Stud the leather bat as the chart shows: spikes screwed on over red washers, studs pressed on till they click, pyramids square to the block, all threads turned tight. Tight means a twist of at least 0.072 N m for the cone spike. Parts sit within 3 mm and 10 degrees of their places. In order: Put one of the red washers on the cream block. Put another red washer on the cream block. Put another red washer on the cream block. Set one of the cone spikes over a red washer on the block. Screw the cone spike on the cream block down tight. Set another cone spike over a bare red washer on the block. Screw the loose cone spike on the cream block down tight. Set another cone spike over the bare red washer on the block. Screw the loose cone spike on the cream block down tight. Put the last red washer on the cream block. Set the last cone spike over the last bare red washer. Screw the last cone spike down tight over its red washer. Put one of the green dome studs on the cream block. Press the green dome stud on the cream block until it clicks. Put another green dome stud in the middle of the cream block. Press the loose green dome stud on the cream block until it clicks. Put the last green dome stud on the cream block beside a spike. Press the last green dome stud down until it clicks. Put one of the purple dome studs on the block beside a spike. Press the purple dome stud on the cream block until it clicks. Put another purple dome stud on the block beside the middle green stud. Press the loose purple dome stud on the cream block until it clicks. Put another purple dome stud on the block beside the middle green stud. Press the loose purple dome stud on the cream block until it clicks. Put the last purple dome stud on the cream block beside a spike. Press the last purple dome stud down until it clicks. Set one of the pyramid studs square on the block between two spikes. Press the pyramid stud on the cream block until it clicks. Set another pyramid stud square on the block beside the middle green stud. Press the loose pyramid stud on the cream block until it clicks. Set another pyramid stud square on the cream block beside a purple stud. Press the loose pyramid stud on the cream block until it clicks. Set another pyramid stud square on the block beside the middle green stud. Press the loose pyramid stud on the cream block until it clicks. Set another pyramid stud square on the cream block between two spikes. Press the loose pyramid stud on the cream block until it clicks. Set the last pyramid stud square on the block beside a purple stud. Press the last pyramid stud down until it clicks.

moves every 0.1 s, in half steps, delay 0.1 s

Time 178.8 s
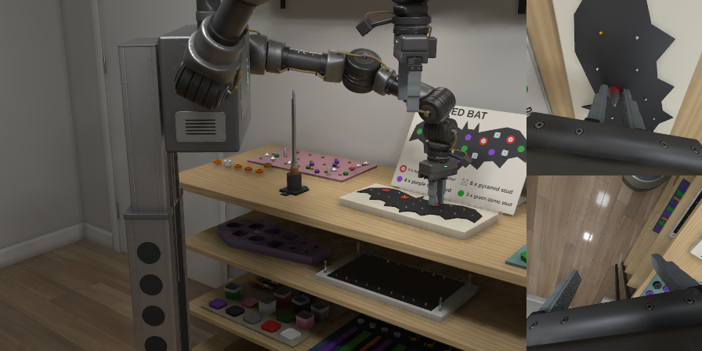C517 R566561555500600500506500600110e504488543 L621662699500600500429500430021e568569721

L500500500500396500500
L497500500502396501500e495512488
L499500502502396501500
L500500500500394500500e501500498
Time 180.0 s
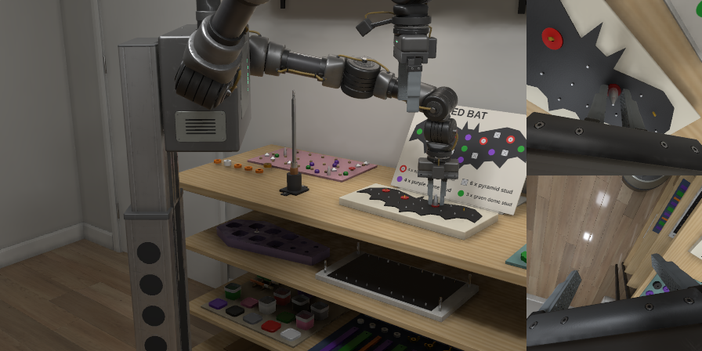C517 R566561555500600500506500600110e504488543 L622662699500600500600500496021e568572719

L497500500500394500500e502502501
L499500502500394500500e502500501
L499500502500394500500e501500498
L500500500500394500500e501500498
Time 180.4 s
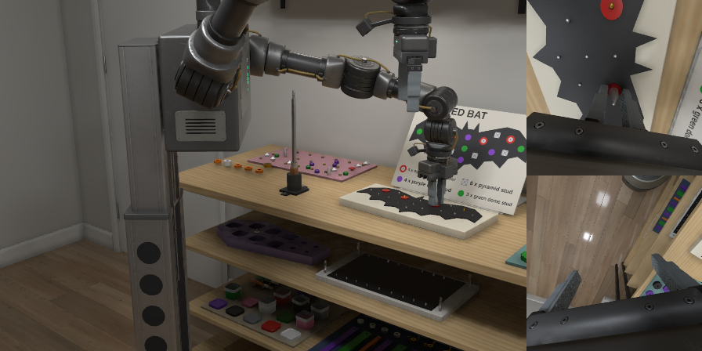C517 R566561555500600500506500600110e504488543 L621662699500600500574500567021e568572719

L500500500500394500500e503498500
L500500500500394500500
L500498500500394500500e500498497
L497500500499400502500
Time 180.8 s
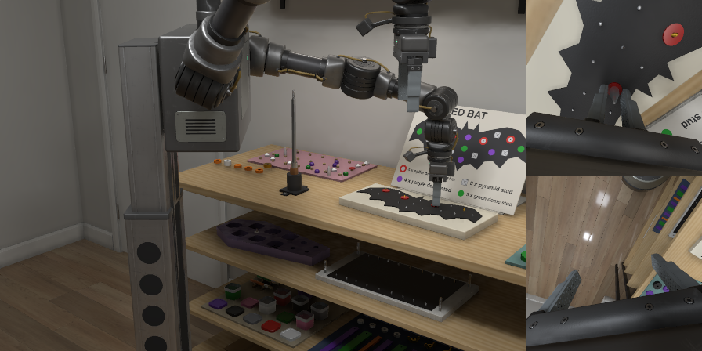C517 R566561555500600500506500600110e504488543 L621662699500600500497500600021e568573718

L500500500500438500500e499498502
L500500500500476500500
hold
L500498500500500500479
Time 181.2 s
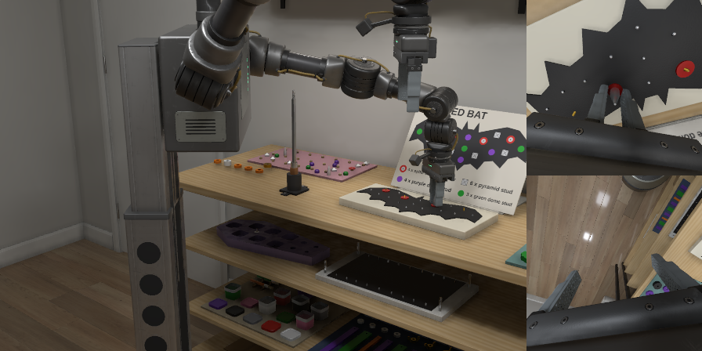C517 R566561555500600500506500600110e504488543 L621662699500600500478500598021e568572718

L499500502
hold
hold
hold
hold
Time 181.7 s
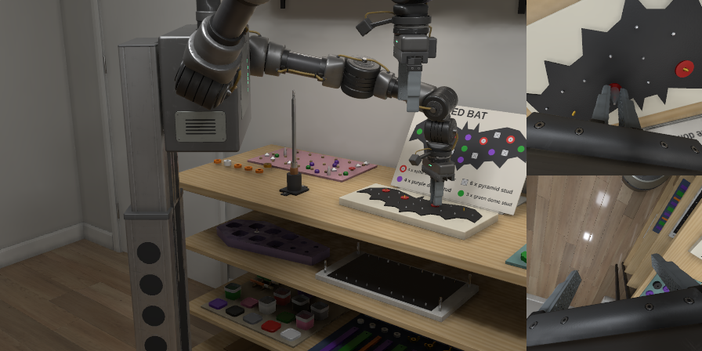C517 R566561555500600500506500600110e504488543 L621662699500600500478500598013e568572718

L500500500500508500500
L500500500500544500500
L500500500500582500500
L500500500500600500500
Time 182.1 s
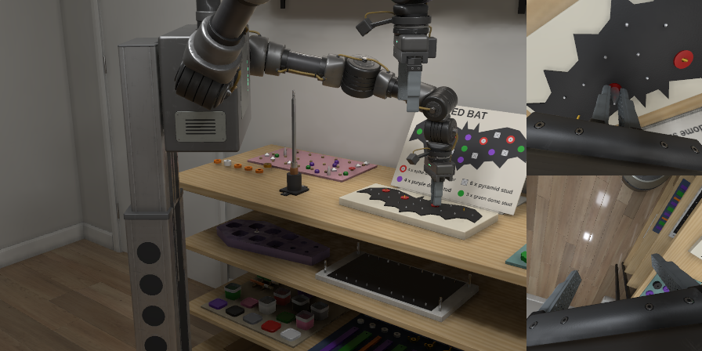C517 R566561555500600500506500600110e504488543 L621662699500600500519500598013e568571719

L500500500500604500500
L500500500500604500500
L500500500500606500500
L502500501500606500500
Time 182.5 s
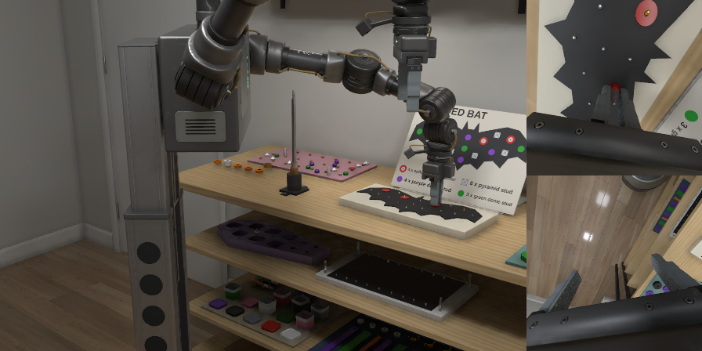C517 R566561555500600500506500600110e504488543 L621662698500600500582500558013e569568721

L502500501500604500500
L502500501500606500500e500494500
L502500501500606500500e500502497
L502500501500604500500e500502497
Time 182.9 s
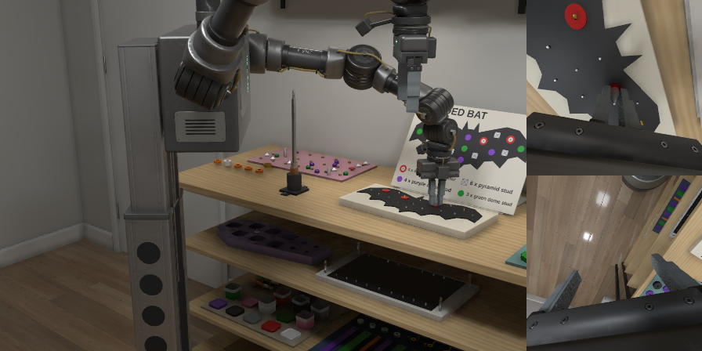C517 R566561555500600500506500600110e504488543 L621662698499600500599501483013e569566721

L502500501501604498500e500498500
L503500503501606498500e501498498
L503500503500606500500e500500497
L503500503498604499500e500504503
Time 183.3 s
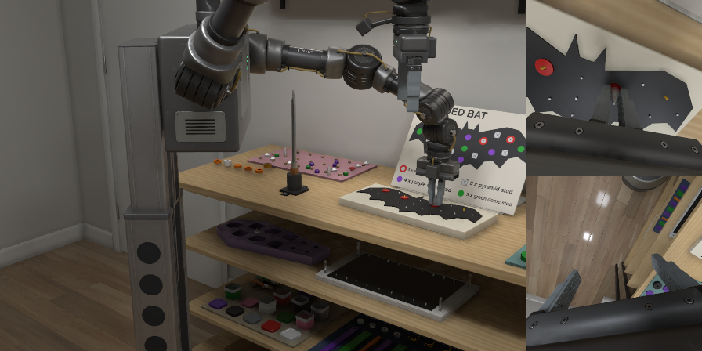C517 R565561555500600500506500600110e504488543 L621662699499600500558501419013e569566721

L504500501498604499500
L504500501498604499500e502502501
L504500501500606497500
L504500501500604497500e500498506
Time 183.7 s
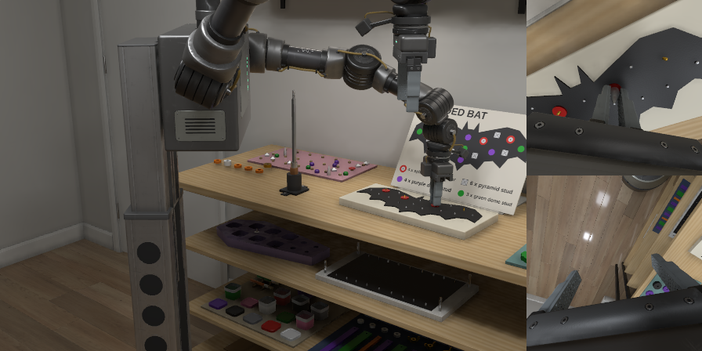C517 R566561555500600500506500600110e504488543 L621662699500600500486500401013e569565721

L503500500500606500500e497502497
L503500500500606500500e500504497
L500500500500606500500e500502500
L502500501500606500500e498498499
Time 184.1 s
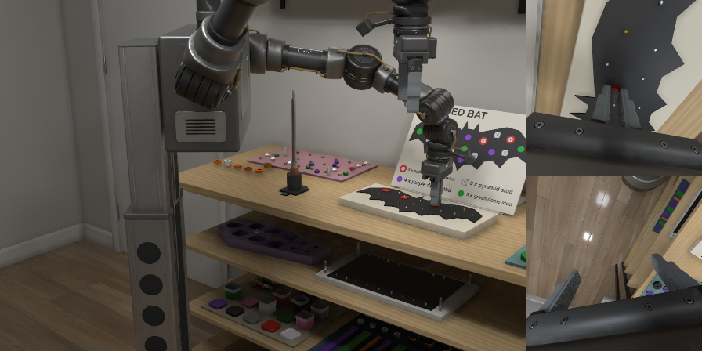C517 R566561555500600500506500600110e504488543 L621662699500600500427500432013e569566721

L502500501500608500500e500500497
L502500501500606500500e500500500
L502500501500606500500
L502498501498606499500
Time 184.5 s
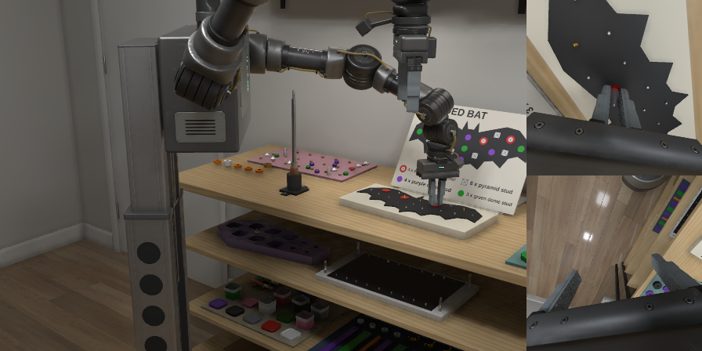C517 R566561555500600500506500600110e504488543 L621662698500600500400500504013e569565721

L502498501498598499510
L503498503500564500508
L502498501500524500500
Le499508502
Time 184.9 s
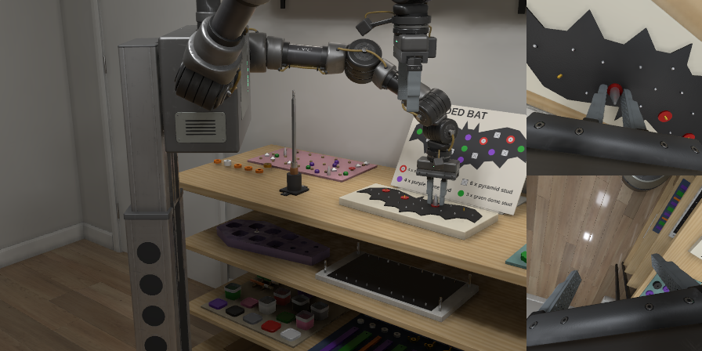C517 R566561555500600500506500600110e504488543 L621662699500600500413500549021e569561721

hold
hold
hold
hold
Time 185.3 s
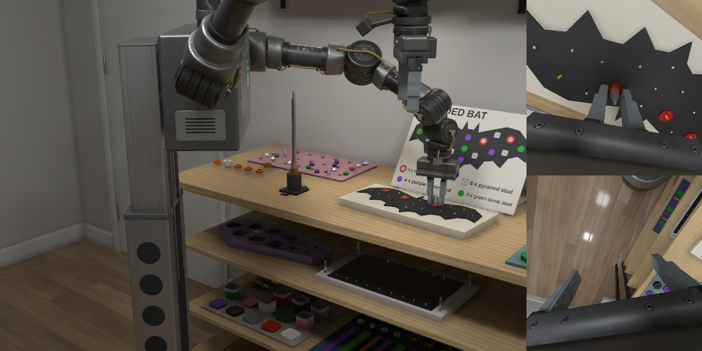C517 R566561555500600500506500600110e504488543 L621662699500600500413500549021e569563721

L500486500
L499470502
L495448509500496500500
L487436518500488500500
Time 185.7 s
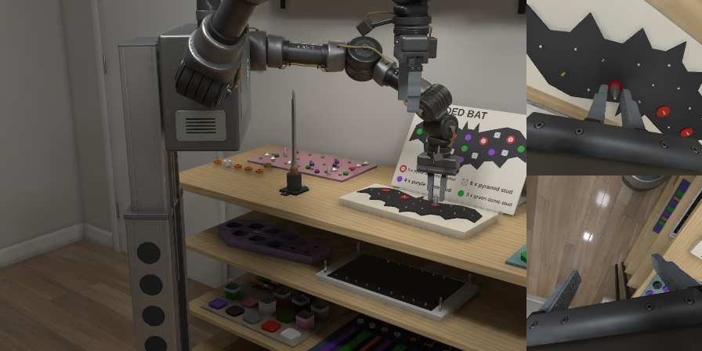C517 R566561555500600500506500600110e504488543 L621656699500600500412500548021e570557724

L475446539500476500500
L464468558500468500500
L459486567499464502500
L457494569499462502500
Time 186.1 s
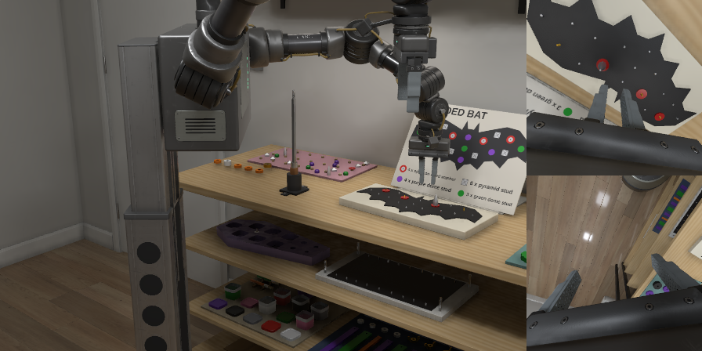C517 R566561555500600500506500600110e504488543 L613648712500600500403501525021e569549742

L456500567502462501500
L457500566502462501500
L457500566499462502500
L457500566499462502500
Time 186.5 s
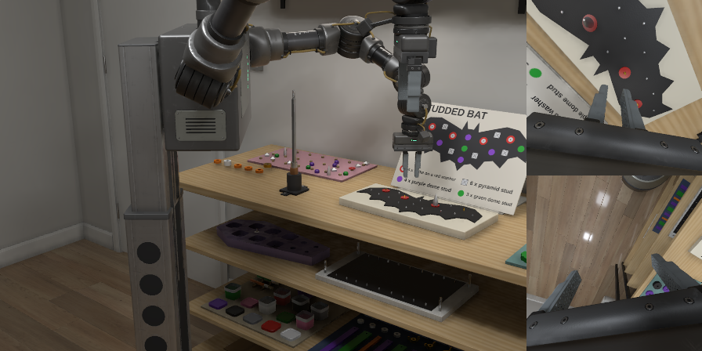C517 R566561555500600500506500600110e504488543 L605648724500600500400500500021e565548760

L457500566500462500500
L457500569500462500500
L459500567500462500500
L457500566500462500500
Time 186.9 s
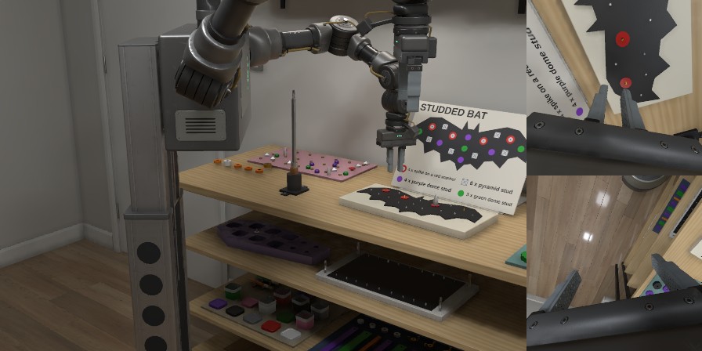C517 R566561555500600500506500600110e504488543 L596648738501600500404500472021e558548776

L457500566502462501500e462496560
L457500566500462503500
L457500566499464502500
L459498567500464500500
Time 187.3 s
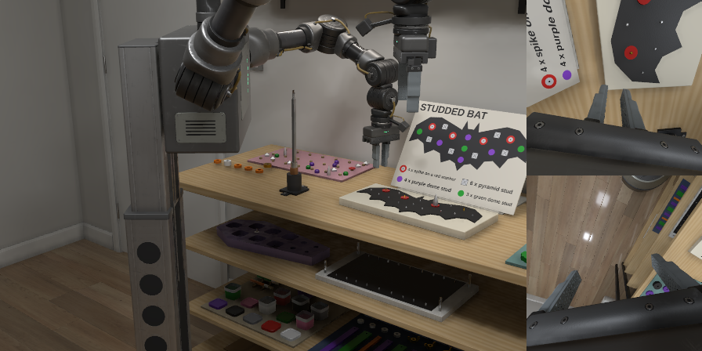C517 R566561555500600500506500600110e504488543 L586648754500600500417500444021e549548789

L459500567500462500500
L457500566500462500500
L457500566502462501500
L457500566502462501500
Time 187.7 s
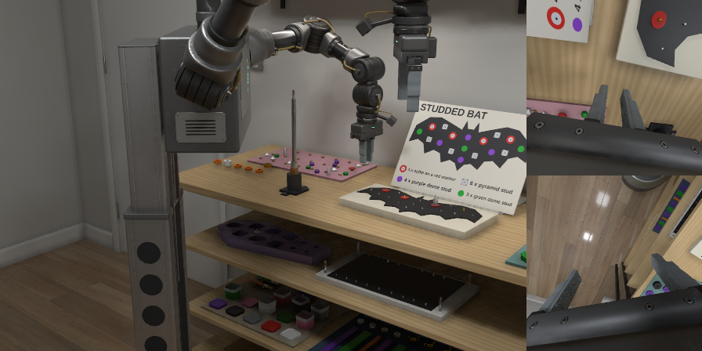C517 R566561555500600500506500600110e504488543 L578648767500600500433500425021e538549801

L457500566500462500500
L456500567500462500500e437502546
L459500567500462500500e439502540
L458500564500464500500e441502536
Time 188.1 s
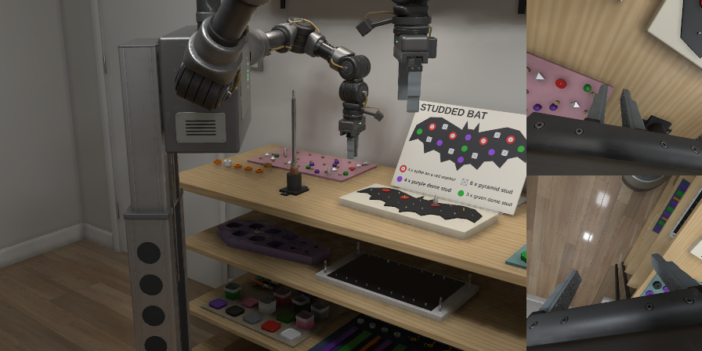C517 R566561555500600500506500600110e504488543 L568648783500600500460500408021e525550811

L457500566500462500500
L457500566500462500500
L459500567502462501500
L459500567502464501503
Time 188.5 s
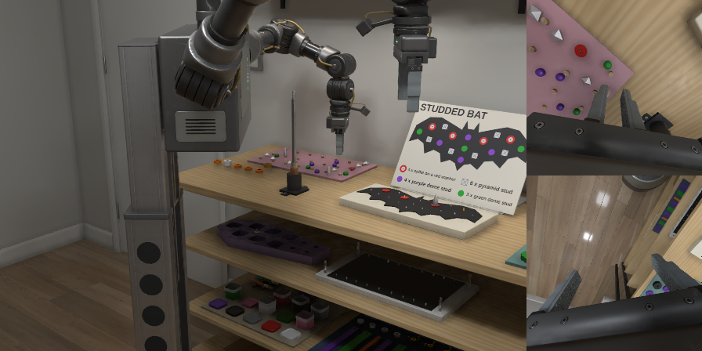C517 R566561555500600500506500600110e504488543 L560648795500600500484500401021e511552818

L459500567500462500500
L457500566500462500500
L457500566500462500500
L457500566500462500500
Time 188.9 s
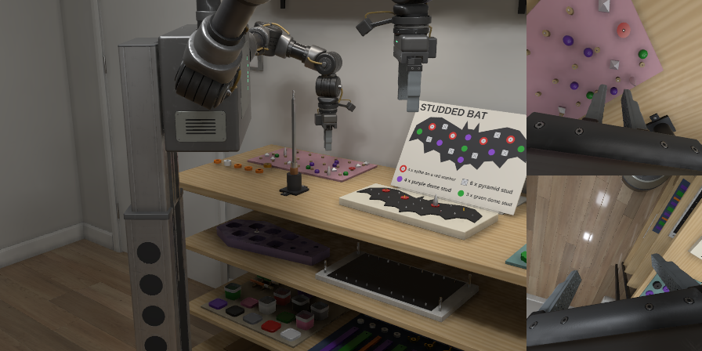C517 R566561555500600500506500600110e504488543 L550648811500600499515499401024e498555822

L456500567502462501500
L459500567502462501500
L460500566500462500500
L457500566500462500500
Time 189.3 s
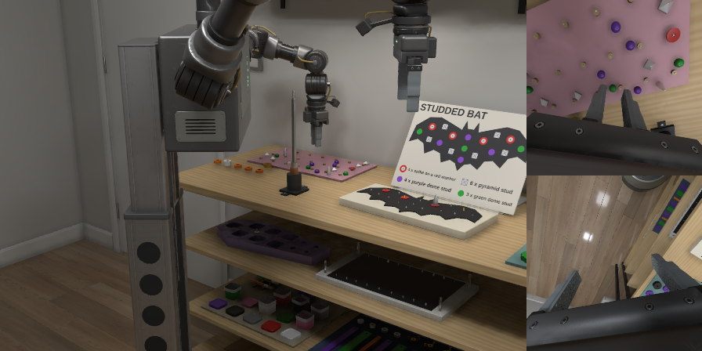C517 R566561555500600500506500600110e504488543 L541648825500600499542499409024e486557824

L457500566500464500500
L457500566502464501500
L457500566502462501500
L458500564503462500500
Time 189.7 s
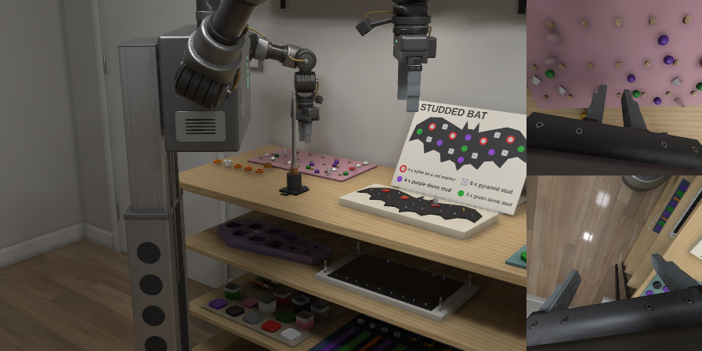C517 R566561555500600500506500600110e504488543 L532648839500600499565500424024e479558825

L458500564501462498500
L459500567500462500500
L459502567502462501500
L458508564502464501500
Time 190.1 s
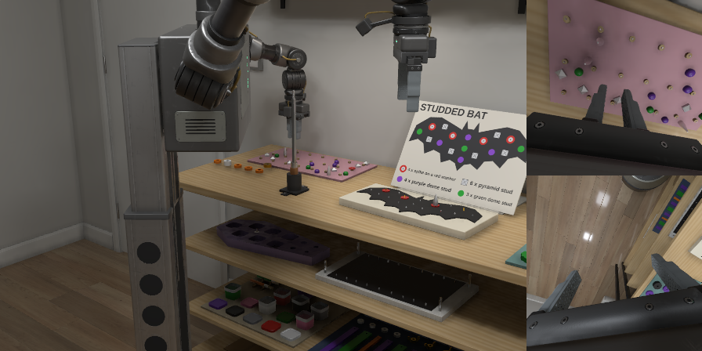C517 R566561555500600500506500600110e504488543 L523649853500600500584500446024e475559825

L465526557500468500500
L474542543500476500500
L484542525502486501500
L495532509
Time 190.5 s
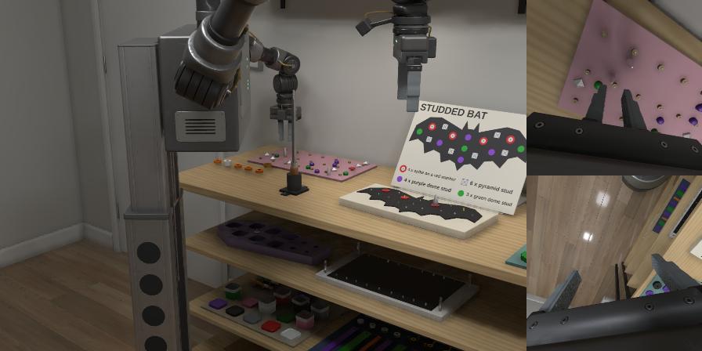C517 R566561555500600500506500600110e504488543 L518656861499600499591500459024e478559825

L499518502
L500504500501500498500
hold
hold
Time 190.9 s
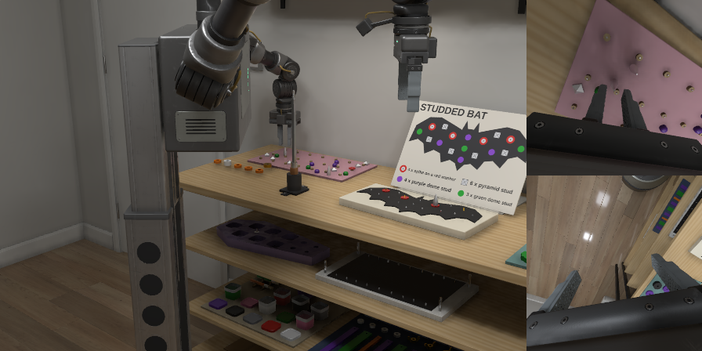C517 R566561555500600500506500600110e504488543 L518658861500600500591500459024e478559825

L498508499
L500516497
L500526497
L501532498
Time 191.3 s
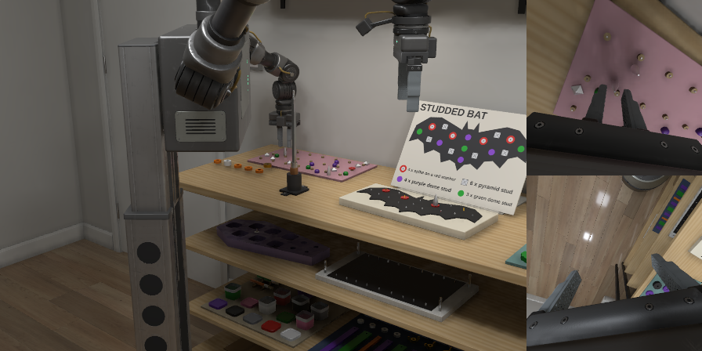C517 R566561555500600500506500600110e504488543 L518662861500600500591500459024e480559825

L500532500
L500528500
L500520500
L498514499
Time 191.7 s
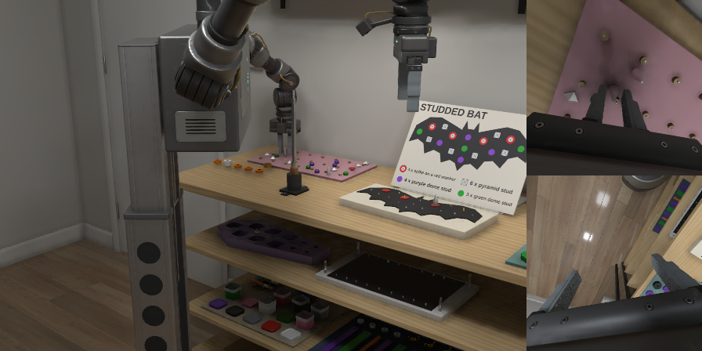C517 R566561555500600500506500600110e504488543 L518667861500600500591500459024e484560824

hold
L500502500
hold
L500500500500500500476
hold
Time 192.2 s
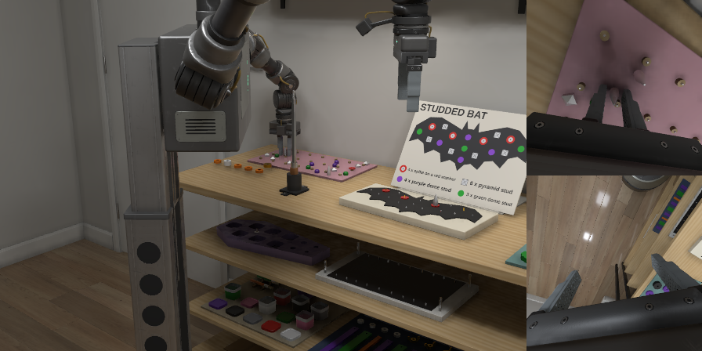C517 R566561555500600500506500600110e504488543 L518668861500600500591500459024e484560824

hold
hold
hold
hold
hold
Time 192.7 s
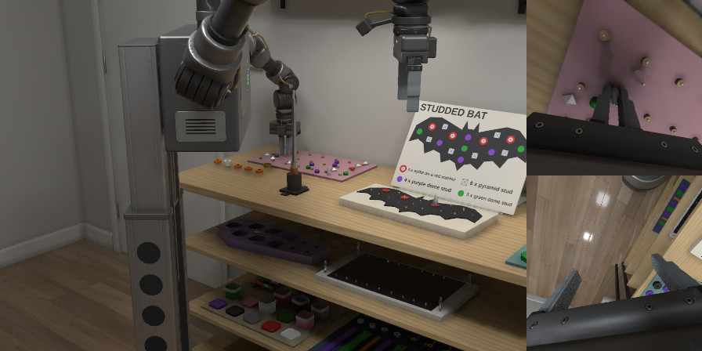C517 R566561555500600500506500600110e504488543 L518668861500600500591500459013e484560824

hold
L498486499
L500468500
L500446500
L502428494500498500500
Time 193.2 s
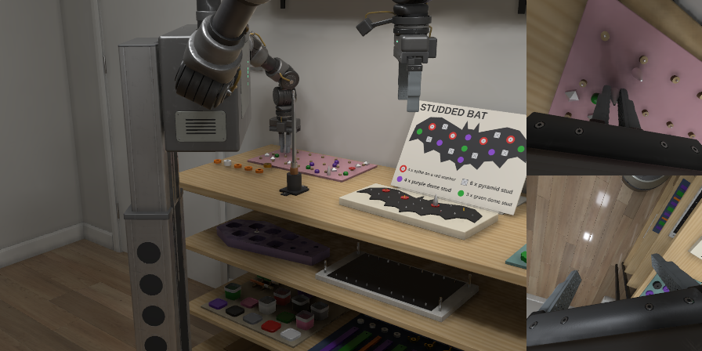C517 R566561555500600500506500600110e504488543 L518660861500600500591500459013e480559825

L516424472500490500500
L530432447499480502500
L543458424499472502500
L554484412499468502500
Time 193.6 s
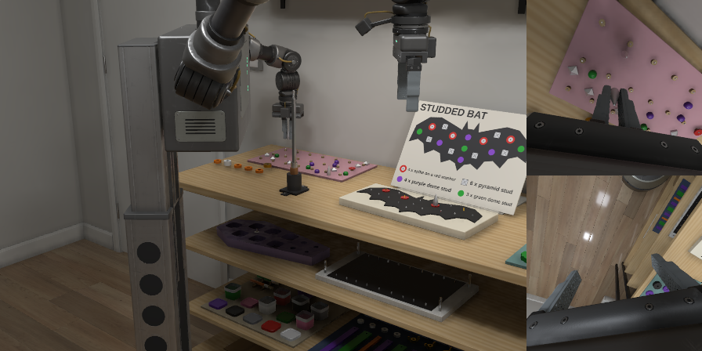C517 R566561555500600500506500600110e504488543 L525648849500600500597500474013e473558825

L557498405499466502500
L556502403500466500500
L555500405500464500500
L555500405498464499500
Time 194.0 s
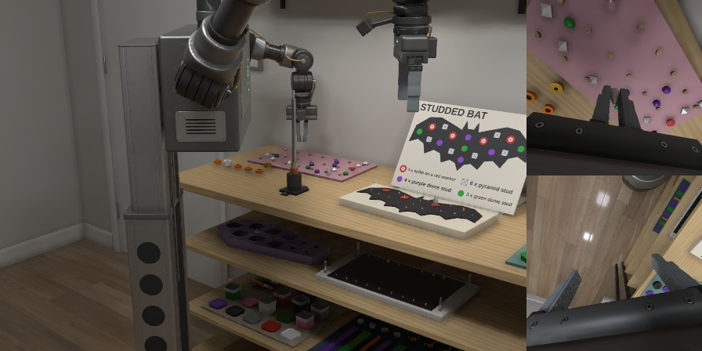C517 R566561555500600500506500600110e504488543 L536648831500600501600500496013e480558825

L556500403497464500500
L555500405497466500500
L559500403500466500500
L556500406500466500500
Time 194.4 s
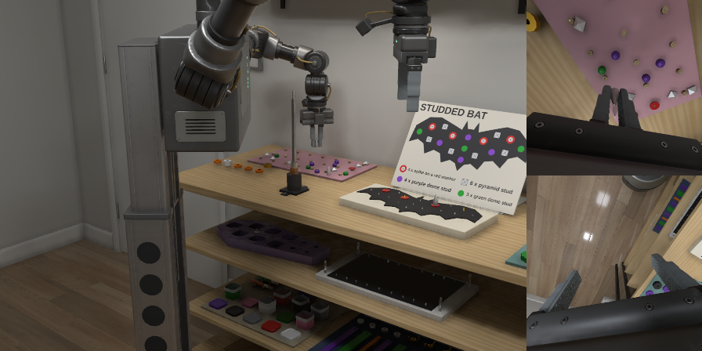C517 R566561555500600500506500600110e504488543 L549648808500600501597500525013e494556823

L553500406498464499500
Re500500500 L555498405498464499500e586488473
L555498405499464502500e592484466
L557498405500464500500e595488460
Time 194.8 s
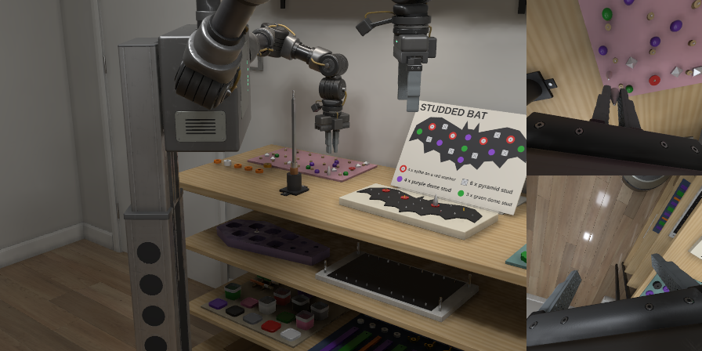C517 R566561555500600500506500600110e504488543 L561648788500600500587500549013e512554818

L556500406500464500500e590494456
L556500406498466499500e585498449
L553500406498466499500e582498446
L555500405500464500500
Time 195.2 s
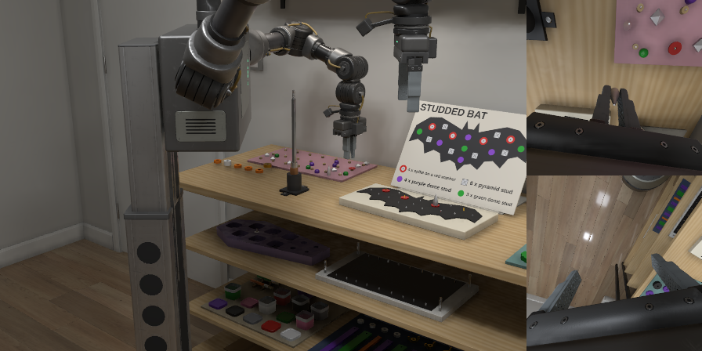C517 R566561555500600500506500600110e504488543 L573648768500600500572500570013e530553807

L556498406500464500500
L555500405500464500500
L555500405498466499500
L556498406498466499500
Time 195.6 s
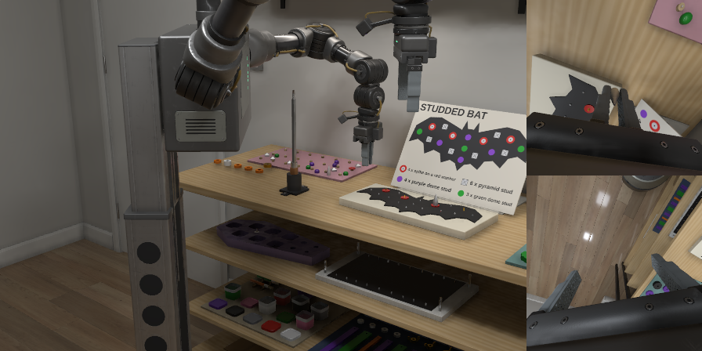C517 R566561555500600500506500600110e504488543 L585648748500600500551500586013e547554792

L556498406500464500500
L555500405500464500500e561504410
L555500405500466500500e555494405
L555502408500466500500e548500404
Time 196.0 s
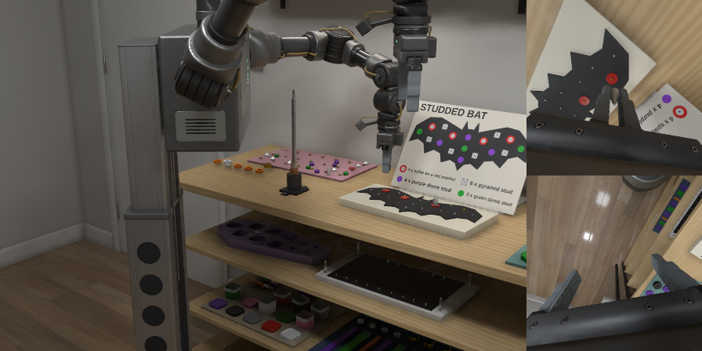C517 R566561555500600500506500600110e504488543 L596648728499600500527500596013e560555773

Re500500500 L548514422500472497500e536514418
L535526440500478497500
L520532467498486499500
L506534487
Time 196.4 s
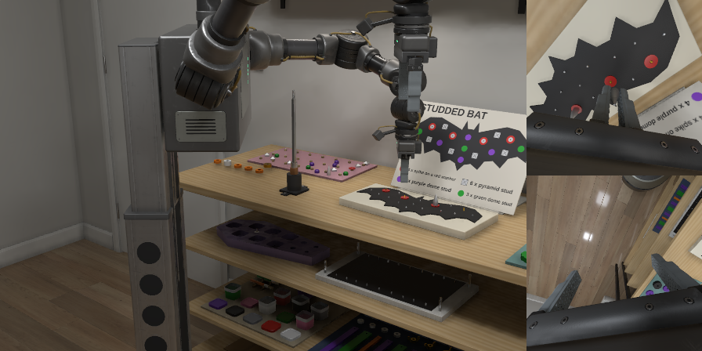C517 R566561555500600500506500600110e504488543 L603653717500600500514500599013e566559758

L501518498
hold
hold
hold
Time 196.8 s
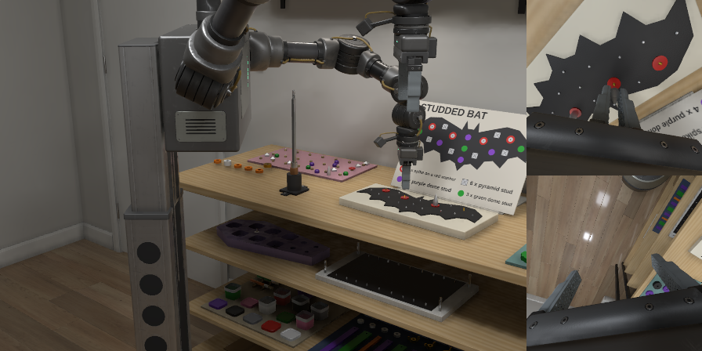C517 R566561555500600500506500600110e504488543 L603655717500600500513500599013e566561758

L500508500
L500516500
L500524500
L500524500
